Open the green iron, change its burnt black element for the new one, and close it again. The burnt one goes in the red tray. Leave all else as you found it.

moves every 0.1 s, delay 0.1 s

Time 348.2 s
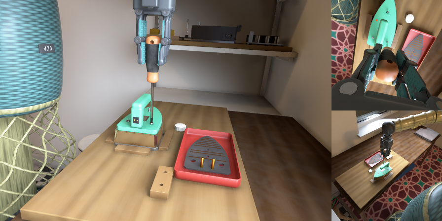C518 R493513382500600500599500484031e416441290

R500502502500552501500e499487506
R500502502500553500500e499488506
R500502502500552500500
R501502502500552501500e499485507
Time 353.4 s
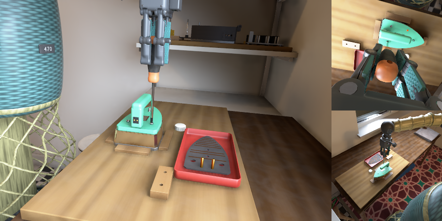C518 R495513382500600500523500597031e419452288

R500502501
hold
R500502500500504500505
R499502500500522500500e498500498
R498502499500542500500
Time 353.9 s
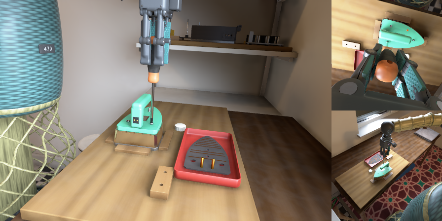C518 R494513382500600500525500597031e419451288

R498502500500550500500e496490501
R499502500500551500500
R499502500500550501500e497490502
R499502501500551500500
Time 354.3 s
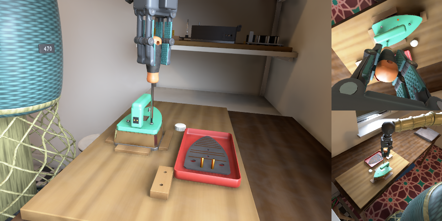C518 R494513381500600500581500559031e417448288

R499502501500551500500e498489503
R499502502500552500500e499491503
R499502502500553500500
R500502502500552500500e499487506
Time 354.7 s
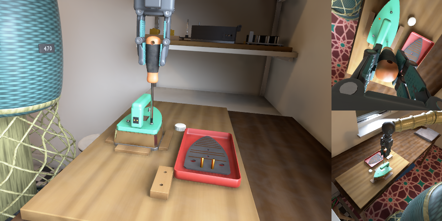C518 R493513382500600500599500486031e416443289

R500501502500552501500
R500501502500553501500e499486506
R500501502499553500500e500487506
R501501502499552500500
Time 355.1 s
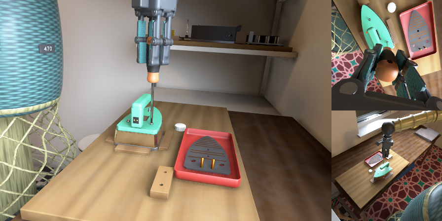C518 R493513382500600500559500419031e415436292

R501501502500552501500e499484508
R501501502500552500500e499485508
R501501501500553500500
R502501501500553500500e498484508
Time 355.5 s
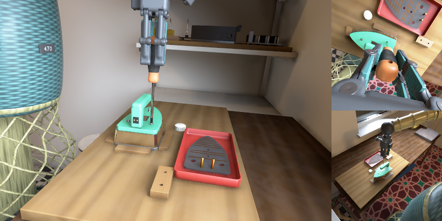C518 R494513383500600500484500401031e415430295

R502501501500552500500
R502501501500552500500e498483510
R501501500500552500500
R501501500500552500500e497481512
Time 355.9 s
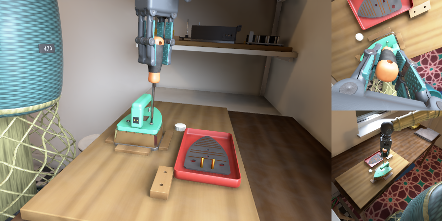C518 R494513383500600500424500435031e414422299

R501501499500553500500e497481512
R501501499500554500500e496479514
R501501499500538500500
R500501500499516500500
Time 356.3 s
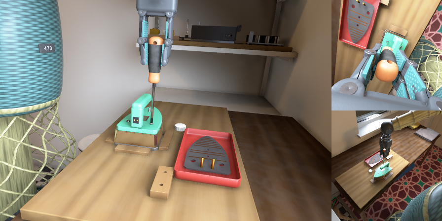C518 R495513382500600501402500520031e412413305

hold
hold
R500498500500499500490
R500495501500495500500
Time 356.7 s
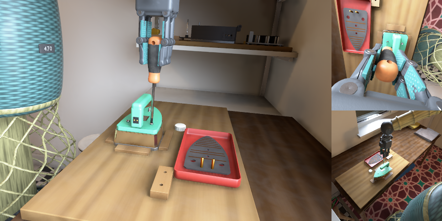C518 R495513382500600500406500534031e412411306

R500494502499476500500e502509493
R499496503499456500500e504519487
R499499501500447500500e504522485
R499500501501445500500e503522486
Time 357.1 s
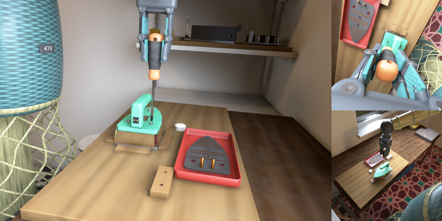C518 R494511383500600499400500500031e412415304

R499499501500447500500e503521487
R498500501500447500500
R499500500500447500500e503519489
R498500499500448500500
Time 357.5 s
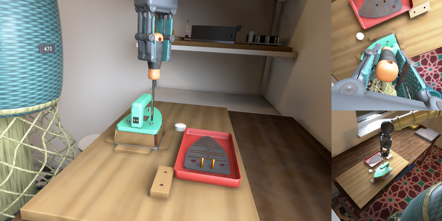C518 R494511383500600500432500427031e414424298

R498500499500448500500e502518490
R499500500500448500500
R499500499500447500500e502517492
R499500499500447500500
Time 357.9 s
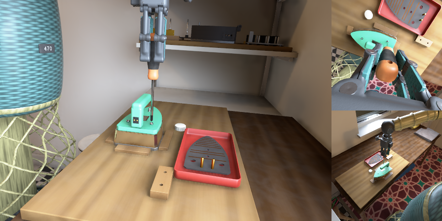C518 R493511383500600500504500400030e415431294

R499500498500448500500e502517492
R500500499500449500500
R500500499500448500500e502516494
R501500499500447500500
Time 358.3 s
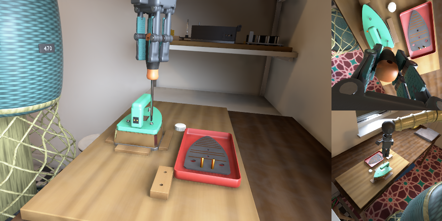C518 R493511382500600500574500433030e415438291

R501500499500447500500e502515494
R501500500500448500500
R501500500500449500500e503513496
R502500500500450500500
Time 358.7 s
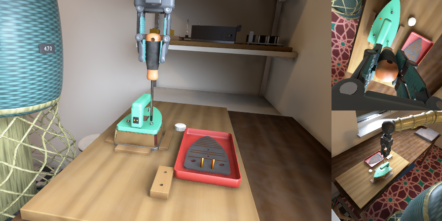C518 R493511381500600500600500507030e417444289

R502500500501449500500e503513497
R502500501501448500500
R502500501500448499500e504513498
R501500502500450499500
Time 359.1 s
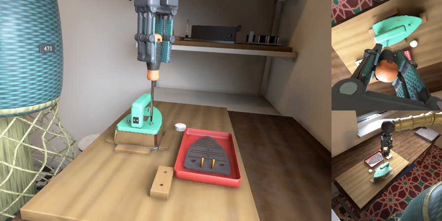C518 R494511381500600500566500575030e418449288

R501500501500467500500
hold
R500501501500498500500
hold
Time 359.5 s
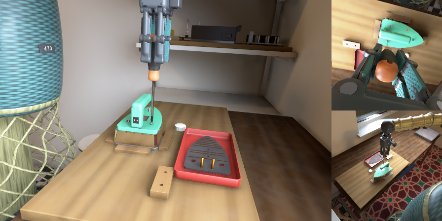C518 R495512381500600500524500597030e419452288

R500503500
R500505500
Re501505499
R500502501
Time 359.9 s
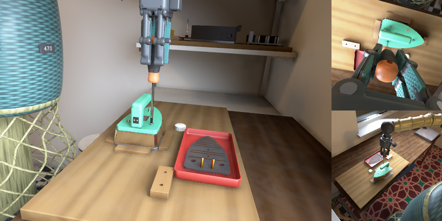C518 R495513381500600500523500597031e419453288

hold
hold
R499502500500522500500
R499502499500544500500e496493500
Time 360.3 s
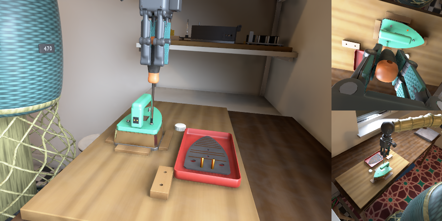C518 R494513382500600500523500597030e419453287

R498502499500552500500
R498502500500553500500e496491501
R499502500500553500500
R499502501500552501500e498489503
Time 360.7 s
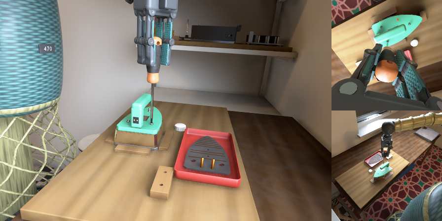C518 R494513381500600500582500558030e418449288

R499502501500553501500e499490503
R499502502500553500500
R499502502500552500500e498488504
R500502502499552500500
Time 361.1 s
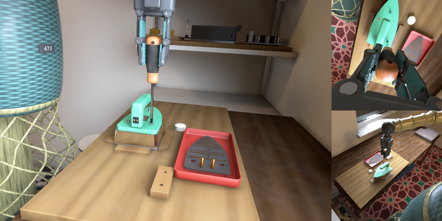C518 R493513381500600500598500482030e416444289

R500502502500553500500e499488505
R500502502500553500500
R501502502500552500500e499487506
R501502502500552500500e500489506
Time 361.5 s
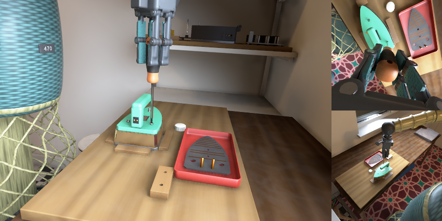C518 R493513382500600500556500417030e416438291

R501502502500553500500
R502502502500552500500e499484508
R502502502500552500500e499485508
R502502501500552500500e499485508
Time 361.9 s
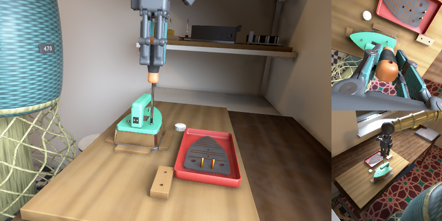C518 R493513383500600500480500402030e415431294

R502501501500547500500
R501501501500529499500e499491505
hold
hold
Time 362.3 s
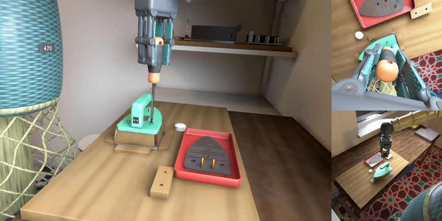C518 R494513383500600500426500433030e415425298

R501501500501503500500
R500501500500517500500
R500502500500532499500e497490505
R500501500500539500500
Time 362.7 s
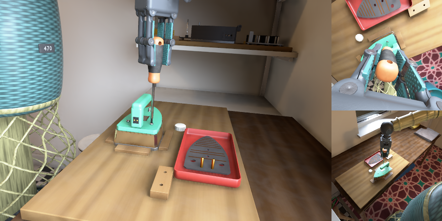C518 R494513383499600500418500442030e414424298

R501501500500538500500e498488508
R501501500500524500500
R500501500500509500500
hold
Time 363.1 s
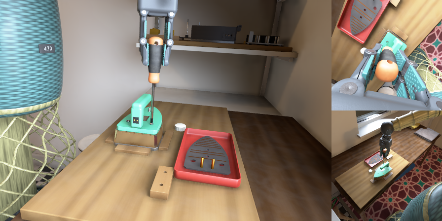C518 R494513383500600500401500487030e413419301

hold
R501501500499524500500e500490507
R501501500499544501500
R501501500499534500500
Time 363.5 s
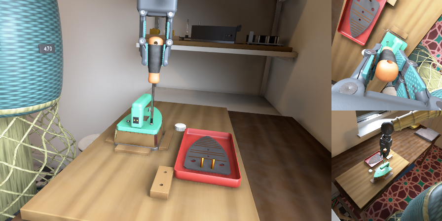C518 R494513382500600501400500502030e413418302

R500501500499514500500e500495504
hold
hold
R500501500500498500500
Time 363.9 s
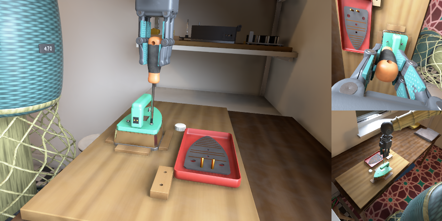C518 R494513382500600500405500531030e412414304

R500501501499494500500
R500500501499493500500
R500498500500494500500
R500496500500494500500
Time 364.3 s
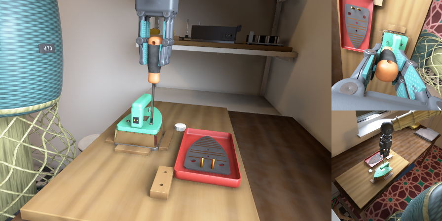C518 R494513382500600500403500525030e412414304

R501493501500494500500
R502490504500494500500
R503488508500494500500e503499503
R507491518499490500500e513499509
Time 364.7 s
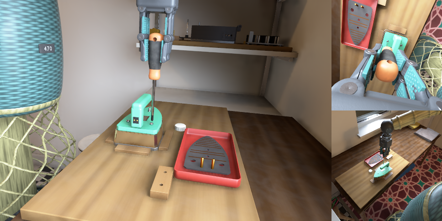C518 R495510383500600501401500517030e412414304

R511496530500484500500e524500516
R515502539500479500500e532501521
R517505543500476500500e537504524
R517505544500476500500e538507526
